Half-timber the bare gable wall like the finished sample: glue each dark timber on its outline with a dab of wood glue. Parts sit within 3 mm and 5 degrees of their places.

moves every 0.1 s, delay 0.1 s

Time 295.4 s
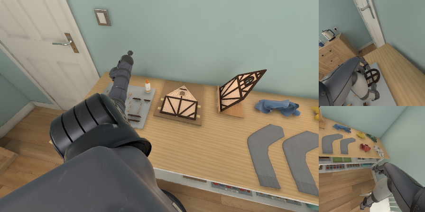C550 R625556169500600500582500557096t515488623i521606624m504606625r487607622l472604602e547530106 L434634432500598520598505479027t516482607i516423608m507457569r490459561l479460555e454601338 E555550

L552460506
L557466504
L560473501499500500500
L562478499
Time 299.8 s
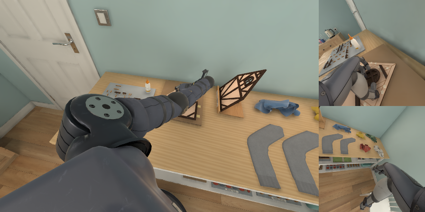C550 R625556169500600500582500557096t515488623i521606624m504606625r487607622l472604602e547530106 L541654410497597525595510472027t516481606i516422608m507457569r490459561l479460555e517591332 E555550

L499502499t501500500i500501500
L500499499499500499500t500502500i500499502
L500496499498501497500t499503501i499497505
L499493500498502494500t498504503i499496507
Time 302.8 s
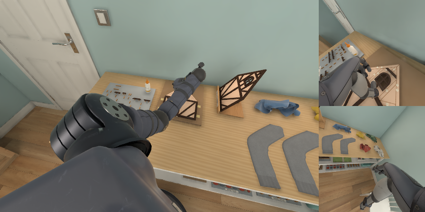C550 R625556169500600500582500557096t515488623i521606624m504606625r487607622l472604602e547530106 L531640404517597516581496441014t517474607i517434608m507457574r491460566l479461560e488615321 E555550

L448493476502532502500t500496500i500501500e419521478
L444496474502533502500t499504499i500504499m500500498r499500499l500500499e413511474
L442499472502532502500t500502500m499500500r499500501l500501500e412501468
L442502472502531501500t500498500i500502500
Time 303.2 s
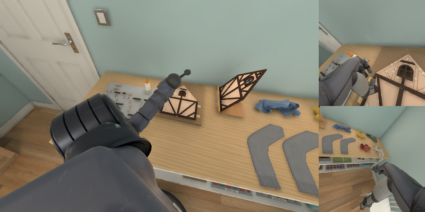C550 R625556169500600500582500557096t515488623i521606624m504606625r487607622l472604602e547530106 L508638393520597510544500410009t517471606i518438608m507457573r490460565l479461559e452621309 E555550

L443504471502530501500t501496500m500500501r500500501
L443507470501528502500t500500499i500501500
L443511470501526502500t500499499i500503499m500500498r500500498l500499498
L445515470501523501500i500501499m500499500r500500499l500499500
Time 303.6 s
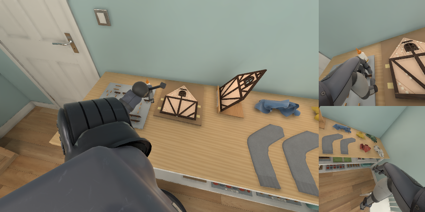C550 R625556169500600500582500557096t515488623i521606624m504606625r487607622l472604602e547530106 L480641379521598503497504400007t517470606i518439608m506457574r490460566l479461559e420610291 E555550

L447518471501519501500t500498500i500502499m500500498r500500498l500499499
L453520474501511501500i500499500m500500501r500500501l500500501
L462521478500504500500
L474520484
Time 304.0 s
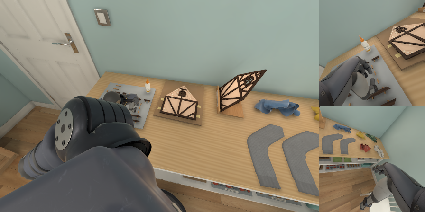C550 R625556169500600500582500557096t515488623i521606624m504606625r487607622l472604602e547530106 L460649368521598501479505402005t517468606i518439607m506457573r490460566l478461559e406596274 E555550

L483518490
L492511495
hold
hold
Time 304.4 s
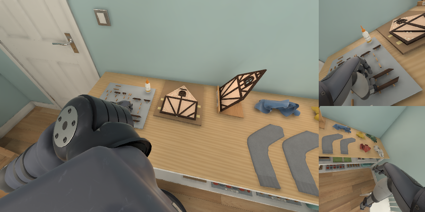C550 R625556169500600500582500557096t515488623i521606624m504606625r487607622l472604602e547530106 L456654365521598500479505402005t517468606i518439607m506457574r490460566l478461560e404595270 E555550

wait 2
L500500500
hold
L500500499500500501500
L500501499501499501500
L500504499
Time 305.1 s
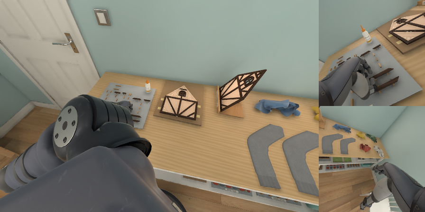C550 R625556169500600500582500557096t515488623i521606624m504606625r487607622l472604602e547530106 L456654365520598501479505402005t517468606i518439607m506457574r490460566l478461560e405595270 E555550

L500505500500500500500
hold
hold
hold
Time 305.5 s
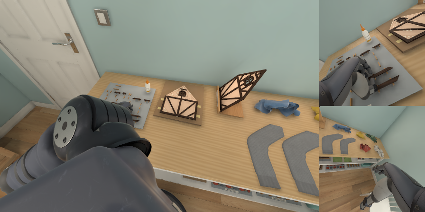C550 R625556169500600500582500557096t515488623i521606624m504606625r487607622l472604602e547530106 L456655365520598501479505402005t517468606i518439607m506457574r490460566l478461560e405596270 E555550

hold
hold
Lt500496500i500504500
hold
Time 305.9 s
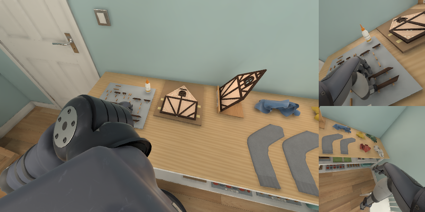C550 R625556169500600500582500557096t515488623i521606624m504606625r487607622l472604602e547530106 L456655365520598501479505402004t517467606i518440608m506457574r490460566l478461560e405596270 E555550

Lt500496500i500505500
Li500505500
Lt500498500i500505500
Lt500502500i500501500
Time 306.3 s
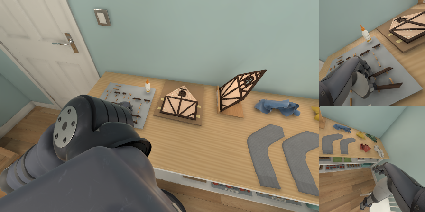C550 R625556169500600500582500557096t515488623i521606624m504606625r487607622l472604602e547530106 L456655365520598501479505402000t517464607i518444609m506457574r490460566l478461560e405596270 E555550

Lt501500498i501501498m500500499r500500498l501500498
Lm500500497r500500497
Lt500498499i500503499l501500497
Lm500500497r500500497
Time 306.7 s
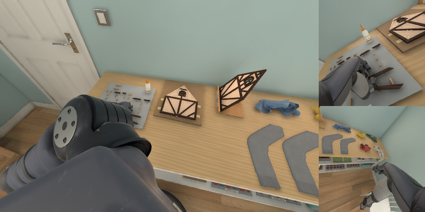C550 R625556169500600500582500557096t515488623i521606624m504606625r487607622l472604602e547530106 L456655365520598501479505402000t518465605i519445607m506457571r490460563l479461557e405596270 E555550

Lm500500497r500499498l500499498
Lm500499498r500499498
hold
L500499500
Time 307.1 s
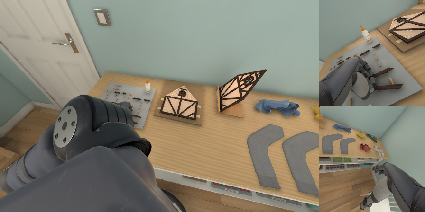C550 R625556169500600500582500557096t515488623i521606624m504606625r487607622l472604602e547530106 L456655365520598501479505402000t517465606i519445608m506456569r490459561l479460555e405596270 E555550

L502494501
L505487503500499500500
L515484508500494500500
L526484514500488500500
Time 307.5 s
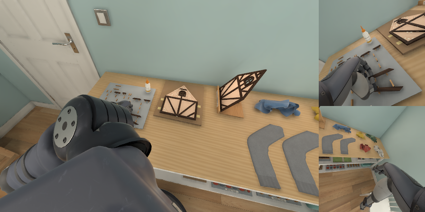C550 R625556169500600500582500557096t515488623i521606624m504606625r487607622l472604602e547530106 L457651366520598501481505402000t517465606i519445608m506456569r490459561l479460555e407598271 E555550

L536488519500482500500
L541491522500477500500
L545494524501474500500
L548496526501472500500e568539533
